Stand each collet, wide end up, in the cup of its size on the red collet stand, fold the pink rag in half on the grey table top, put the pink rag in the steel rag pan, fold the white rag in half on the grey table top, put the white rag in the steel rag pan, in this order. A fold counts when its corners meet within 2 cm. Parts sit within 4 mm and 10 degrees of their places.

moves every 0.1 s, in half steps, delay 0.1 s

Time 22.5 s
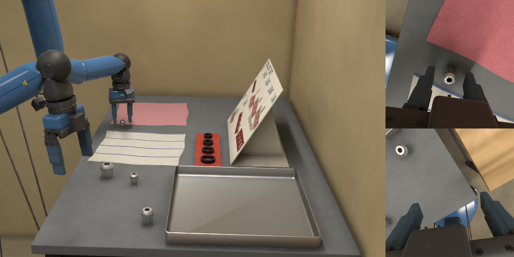C521 R433630517513599498458504409094e353602530 L435675707500600500597500524047e392602641

L500502500
hold
hold
L500500500500500500472
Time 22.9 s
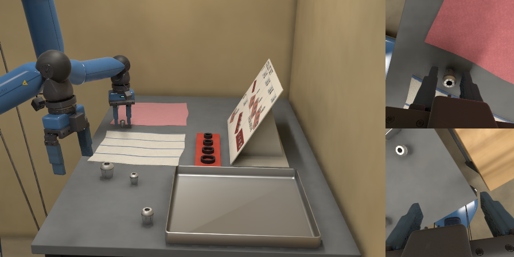C521 R433630517513599498458504410094e353602530 L435676707501600500597499524030e392602641

hold
hold
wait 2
L500476500
L502448499500502500500
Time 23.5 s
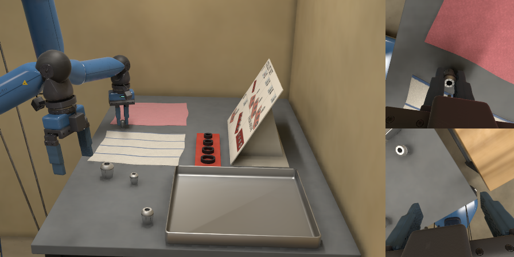C521 R433630517513599498458504409094e353602530 L435676707501600500597499524019e392602641

L518424494500504502500
L541412485500506502500
L572426474500506500500
L595450463498506500500
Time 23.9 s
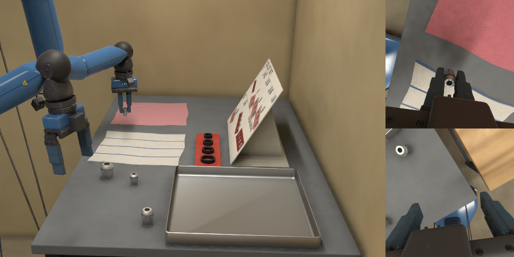C521 R433630517513599498458504410094e353602530 L440661705500600501598500521019e392602641

L609464458498506500500
L613470459498506500500
L613470459500506500500
L613470457500506500500
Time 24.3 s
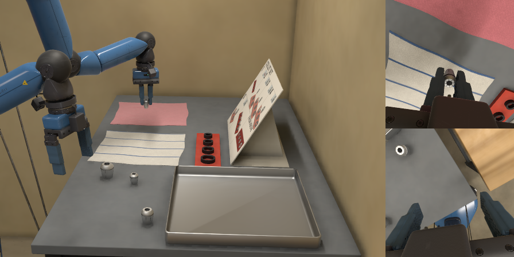C521 R433630517513599498458504409094e353602530 L463652697500600500599500516019e402600645

L611470457498506500500
L611468457499506498500
L611468459500506498500
L611470459500506500500
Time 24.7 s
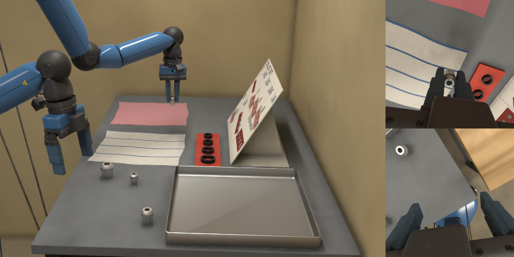C521 R433630517513599498458504409094e353602530 L488645688500600500599500512019e418595649

L606472460
L597474464499504498500
L574478473500504498500
L548484481500504498500
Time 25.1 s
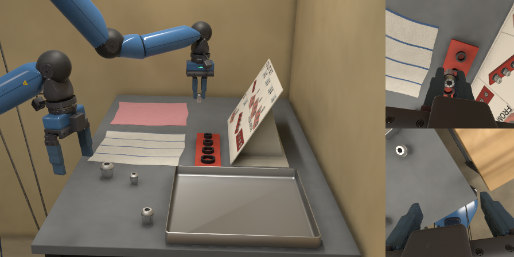C521 R433630517513599498458504409094e353602530 L511639679499600500600501508019e437584650

L523492491
L504496499
hold
hold
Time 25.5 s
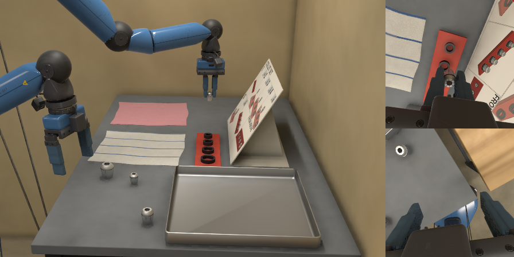C521 R433630517513599498458504409094e353602530 L518637676500600500600500506019e442580650

L500500500
hold
R500504500 L500502500
R500514500e500516500 L500514500e502514500
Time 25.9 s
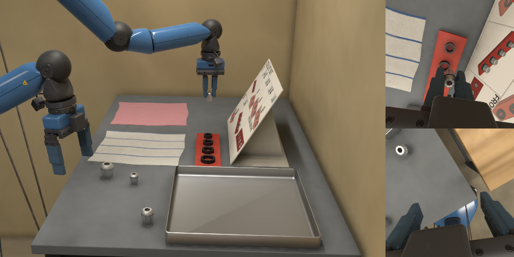C521 R433630517513599498458504409094e353602530 L518637676500600500600500506019e442580650

R498530500e500534500 L500530500e502532500
R498544500e498542500 L498544500e500542500
R500548500e496540501 L500548500e500540500
R500546500e498540501 L500546500e502538500
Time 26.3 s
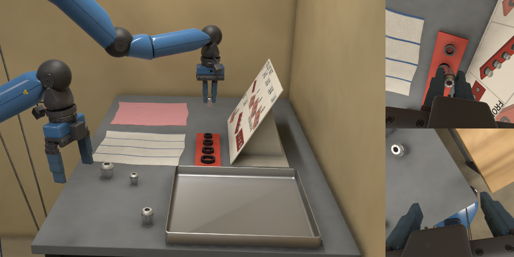C521 R433637517513599498458504409094e352608531 L518644676500600500600500506019e442586650

R500540500e500540500 L500540500e502538500
R500536500e502540500 L498536500e502538500
R500534500e502538500 L498534500e500538500
R500534500e500538500 L500532500e502538500
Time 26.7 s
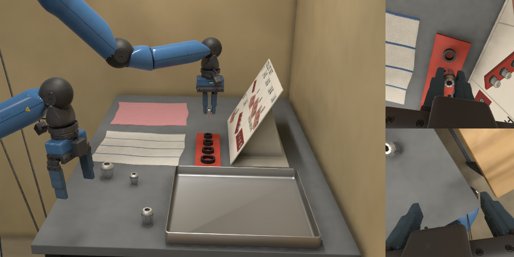C521 R433646517513599498458504409094e352617531 L518654676500600500600500506019e442594650

R500526500e504538499 L500524500e502538500
Re504524499 L500510500e502522500
hold
R498500500
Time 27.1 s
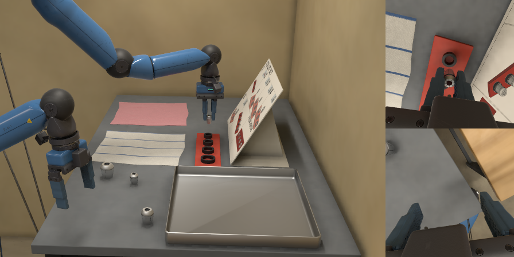C521 R433652517513599498458504409094e353624530 L518659676500600500600500506019e442602650

hold
hold
L498522501
L498542501
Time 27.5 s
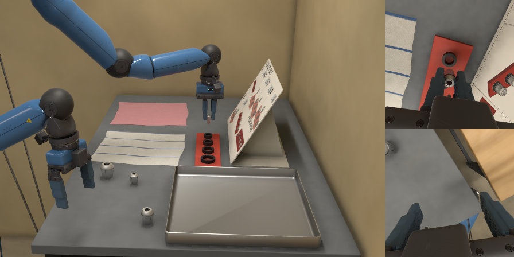C521 R433652517513599498458504409094e353624530 L518659676500600500600500506019e442602650

L498550501
L498546501500500500500
L498538501
L500528500500500500518
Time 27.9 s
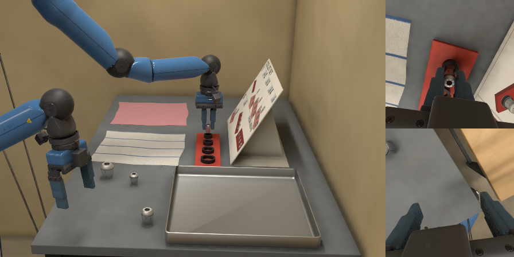C521 R433652517513599498458504409094e353624530 L517669677500600500600500506019e442601651

L500514500
hold
hold
hold
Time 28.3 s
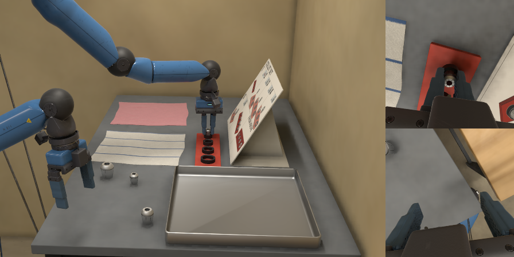C521 R433652517513599498458504409094e353624530 L517673677500600500600500506020e443601651

hold
hold
hold
R479500503 L498476500500504500500
R459500507500500498500 L496454493500510500500
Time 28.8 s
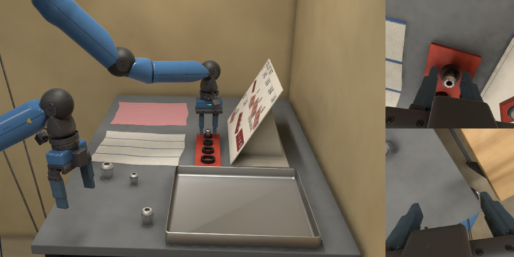C521 R433652517513599498458504409094e353624530 L517673677499600500600501506037e443601651

R453498507499500498500 L479448468500516500500
R458498504499500498500 L457456440500522500503
R475500502 L443474419500524500500
L437492405500524500505
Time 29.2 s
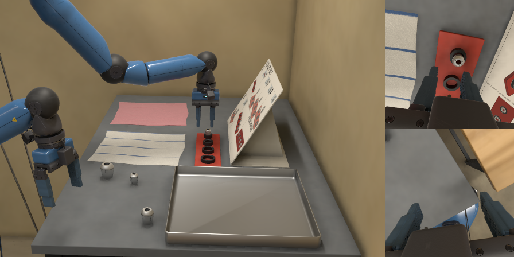C521 R424652519514599497458504409094e343625532 L513663670500600500600500495037e436607646

L434502400500524502500
L433504402500524502500
L433502402500524502500
L431500401498522501503
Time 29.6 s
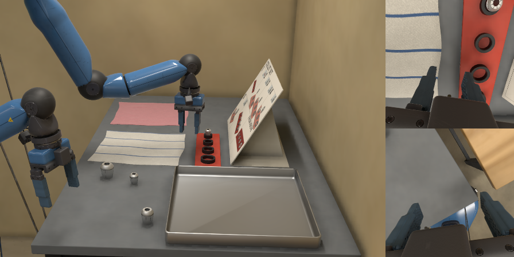C521 R423652519514599498458504409094e342625532 L499662649500600501597500476042e421617636

L431500401498522500500
L433502402500524500500
L433502402500524502500
L433502402498522501504
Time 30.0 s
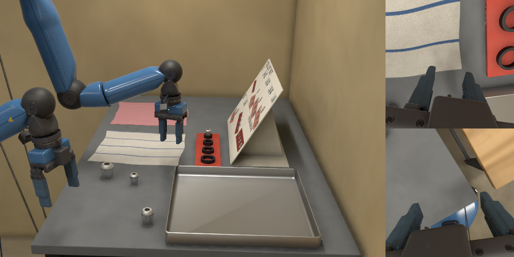C521 R423652519514599497458504409094e342625532 L484662627501600501591499459045e406623629

L433502402498522500500
L435502402499522498500
L436500407498522500500
L442500414498520501500
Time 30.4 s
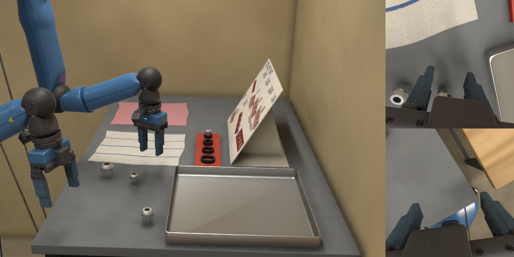C521 R423652519514599497458504409094e342625532 L469662605502600500583499444049e395625627

L456502434498516501500
L470502456500510500503
L485500478
L496500493498502501500
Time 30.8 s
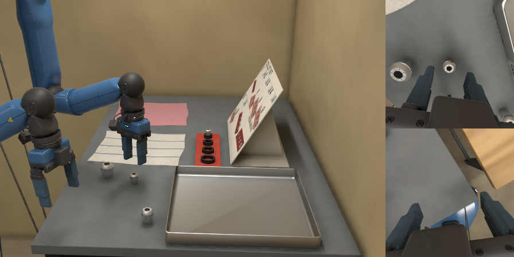C521 R423652519514599498458504409094e342625532 L459662590502600500576499435049e391625627

hold
hold
hold
hold
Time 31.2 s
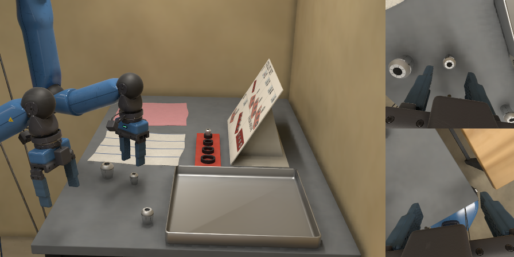C521 R423652519514599498458504409094e342625532 L459662590501600499575499434052e391625627

L500518500502500500500
L501536502
L501548502
L500554502500500502465
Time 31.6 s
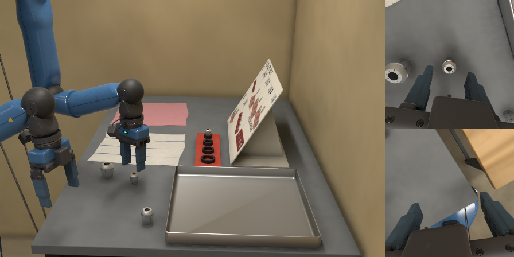C521 R423652519514599498458504409094e342625532 L459667590501600500575499434052e390625627

L500546502
L500530500
L500514500
L500504500
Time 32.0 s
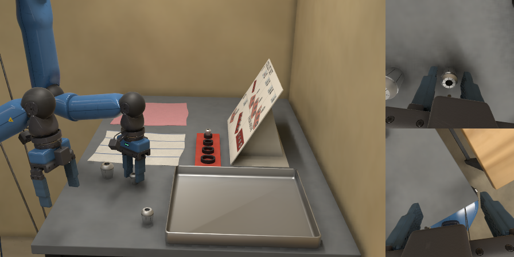C521 R423652519514599498458504409094e342625532 L459676590500600500575500434033e389625628

hold
L500500500500500500490
hold
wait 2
L500476500
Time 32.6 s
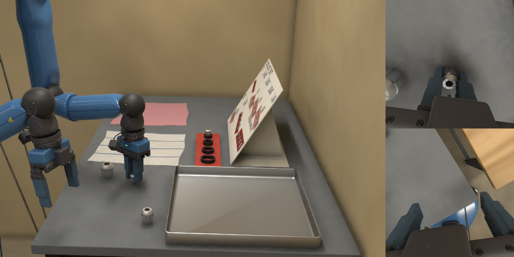C521 R423652519514599498458504409094e342625532 L459676590500600500575500434025e389625628

L501448502500500498500
L517426516499500496500
L532420537498500493500
L553444564499500494500
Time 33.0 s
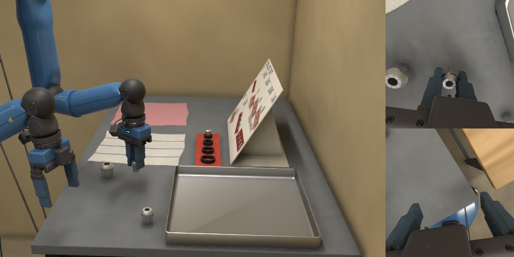C521 R423652519514599498458504409094e342625532 L462664592503600499575497434025e390625627

L570474585501500496500
L578492593
L578498595504500501500
L578500597503500503500
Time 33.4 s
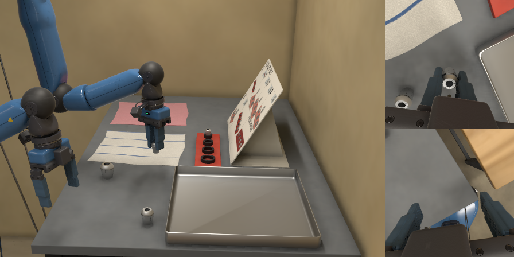C521 R423652519514599498458504409094e342625532 L477658611504600498575496434025e398624627

L576500596503500505500
L576498594503500505500
L576498594
L578500595502500500500
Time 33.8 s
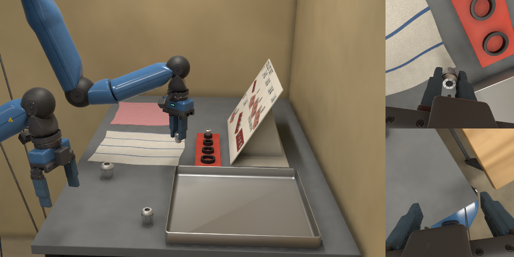C521 R423652519514599498458504409094e342625532 L494658632501600500575499434025e414620630

L578500595
L575498590
L569498582
L553498564
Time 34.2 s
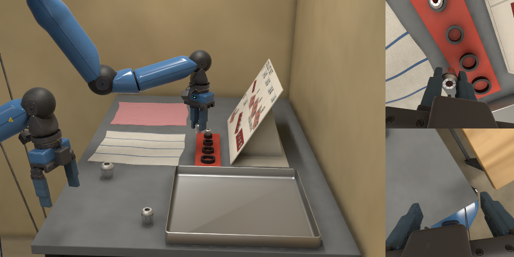C521 R423652519514599498458504409094e342625532 L510658653500600500575500434025e430612638

L535498543
L516498520
L503498505
hold
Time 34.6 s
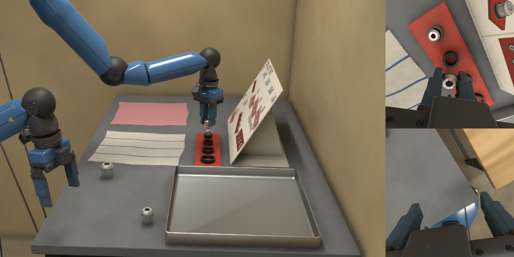C521 R423652519514599497458504409094e342625532 L516658661500600500575500434025e439606643

hold
L502522499
L504544499498500501500
L504550499
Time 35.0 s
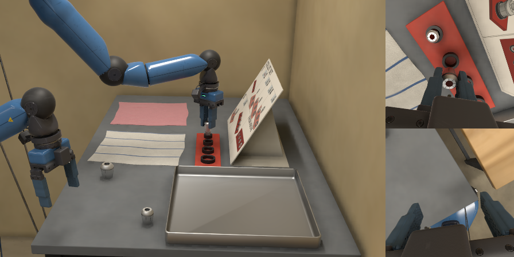C521 R423652519514599498458504409094e342625532 L517662661500600500575500434025e439606643

L502548499
L500542498
L498530500500500500517
L498514500
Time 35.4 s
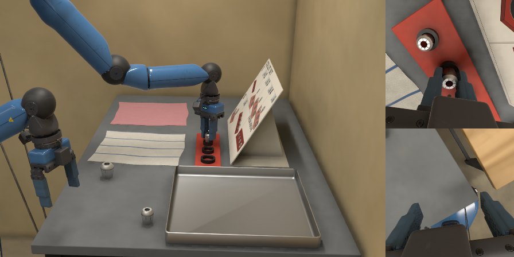C521 R423652519514599498458504409094e342625532 L517672661500600500575500434025e440605643

hold
hold
hold
hold
L500476500
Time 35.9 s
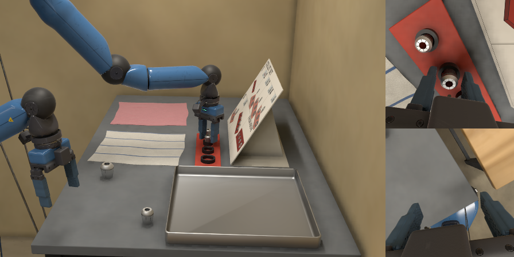C521 R423652519514599498458504409094e342625532 L517673661500600500575500434042e440605643

L498454493500504500500
L486448464500506500500
L474456428500508500503
L466474403500510500500
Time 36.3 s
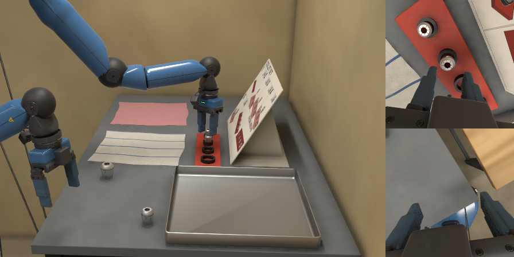C521 R423652519514599497458504409094e342625532 L515664655500600500573500432042e438607641

L460492392500508500505
L459500387500508500500
L461502388500508500500
L461502388500508502500
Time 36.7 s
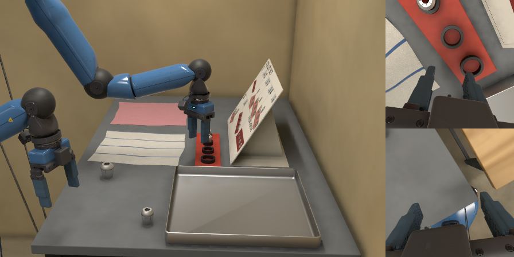C521 R423652519514599498458504409094e342625532 L507662631501600500568500427047e429614632

L459500387500508502503
L459500387500508500500
L461502388498508500500
L461500388498508501500
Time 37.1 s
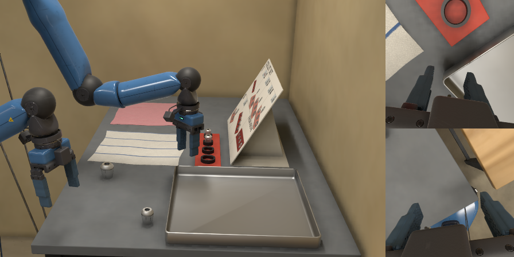C521 R423652519514599497458504409094e342625532 L498662606500600501563500423050e422617623

L459500389500508502504
L461500388500510500500
L461500388498510500500
L461500388498508500500
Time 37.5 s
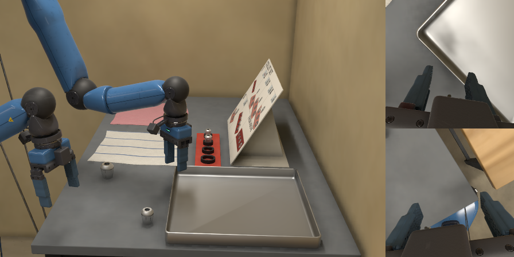C521 R423652519514599497458504409094e342625532 L490662581500600501558500418054e419617615

L461500390500508500503
L461498388500508500500
L461500390498508501500
L462500394498508501500
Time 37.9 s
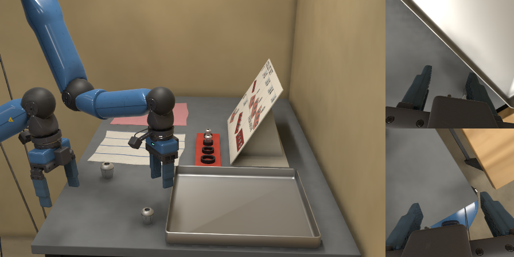C521 R423652519514599497458504409094e342625532 L481662555500600501553501415057e418615605

L466498403498506500500
L475498426498506500500
L483500451500504500503
L491500477
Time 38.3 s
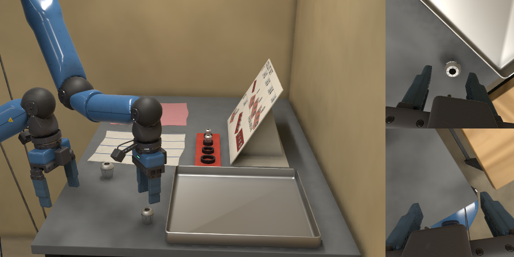C521 R423652519514599498458504409094e342625532 L474662536500600501549500413057e419611595

L498498493
hold
hold
hold
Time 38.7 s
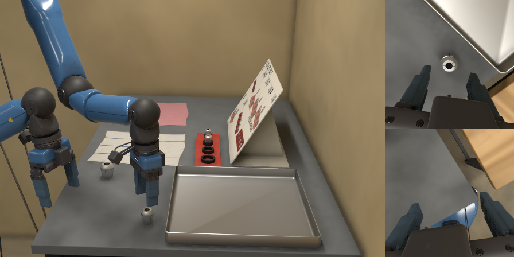C521 R423652519514599498458504409094e342625532 L474662534500600501548500413060e419609593

hold
L501518502498500500500
L503536505
L501548504
L500550502500500502464
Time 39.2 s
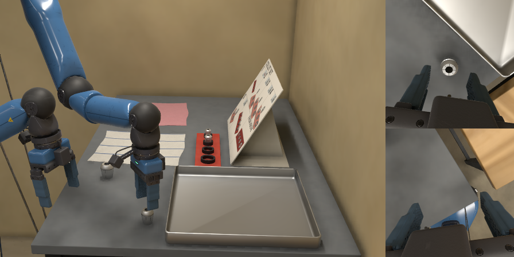C521 R423652519514599498458504409094e342625532 L474666535500600500548500413060e419610593

L500544502
L500530500
L500514500
hold
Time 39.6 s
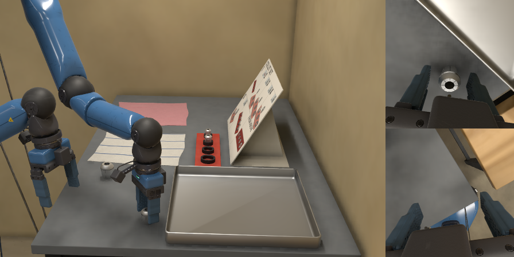C521 R423652519514599498458504409094e342625532 L474676535499600500548500413054e420610593

L500500500
L498500500500500498490
hold
hold
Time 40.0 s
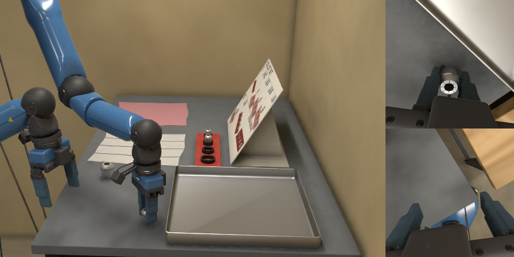C521 R423652519514599498458504409094e342625532 L474676535500600500549500413032e419610593

L500500500
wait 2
L500476500
L501450504
L509428521
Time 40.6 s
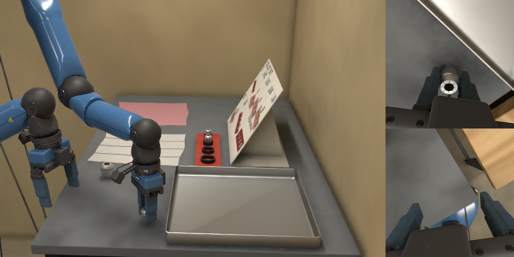C521 R423652519514599498458504409094e342625532 L474674535500600500548500413032e419610593

L516420543500500502500
L529442575
L540474600
L545492612
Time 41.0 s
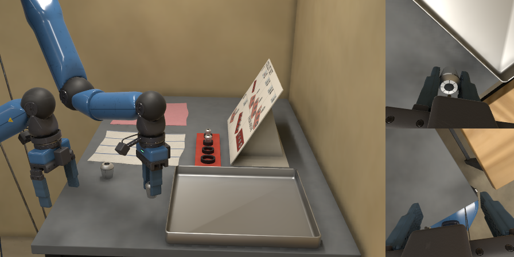C521 R423652519514599498458504409094e342625532 L478660545500600499548499412032e419612599

L547498614
L545500614
L543500611
L545500612
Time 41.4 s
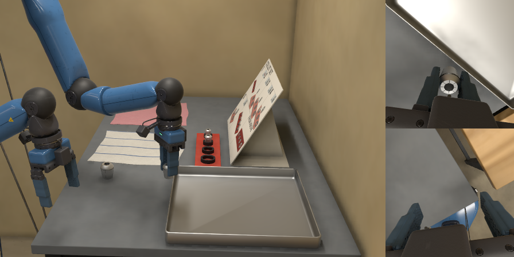C521 R423652519514599498458504409094e342625532 L488659570499600499548499413032e420615610

L545500612
L545500612
L545500612
L545500612
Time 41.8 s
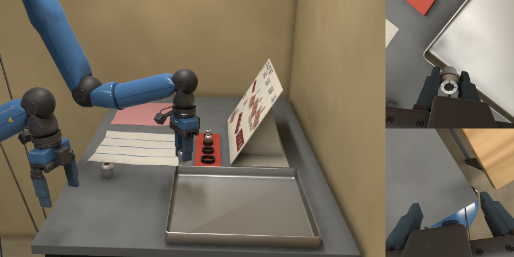C521 R423652519514599498458504409094e342625532 L498659595499600499548500412032e423616618

L545498612
L543498611
L544498609
L543498605
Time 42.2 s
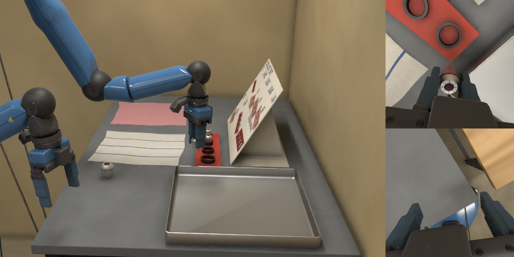C521 R423652519514599498458504409094e342625532 L507659620499600499548500412032e429613627

L538498598
L529498575
L519498548
L509498523
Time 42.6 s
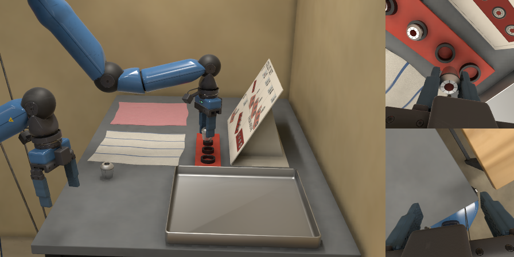C521 R423652519514599498458504409094e342625532 L516659641499600499548500413032e437609635

hold
L500498500
hold
L500502500
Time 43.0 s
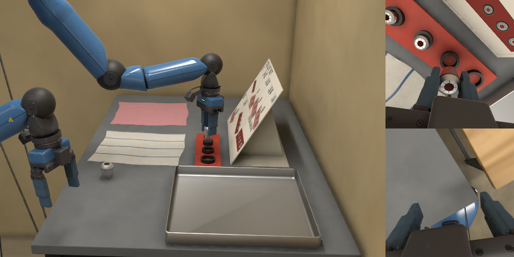C521 R423652519514599498458504409094e342625532 L517659644500600500548500412032e438608636

L499518498
L497536497
L499544498500500498500
L500544500
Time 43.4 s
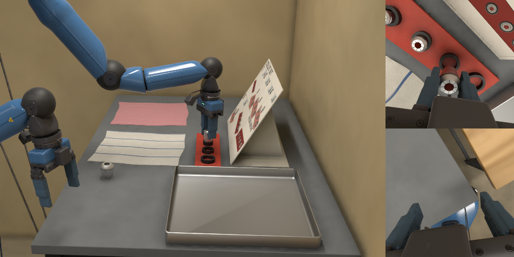C521 R423652519514599498458504409094e342625532 L517664644499600500548500413032e438608636

L498536500
L498526500500500500517
L500514500
hold
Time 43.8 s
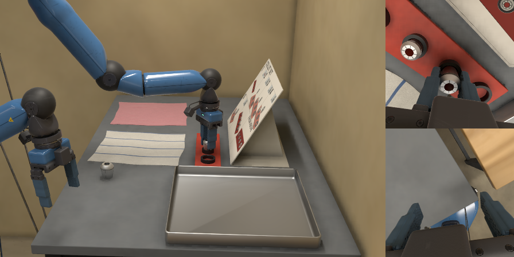C521 R423652519514599498458504409094e342625532 L517672644500600500548500413032e437608636

hold
hold
hold
hold
